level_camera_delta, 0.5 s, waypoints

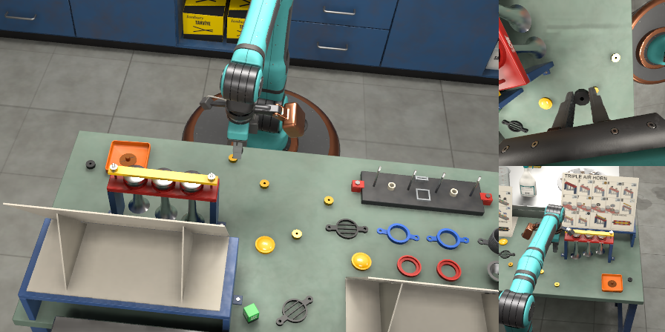R 34 1198 1053, 0 100 -1, 9 1 100, 24. Camera 1374, 4 77 64, 100 -5 0

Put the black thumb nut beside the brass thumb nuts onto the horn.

R445432403500500500490
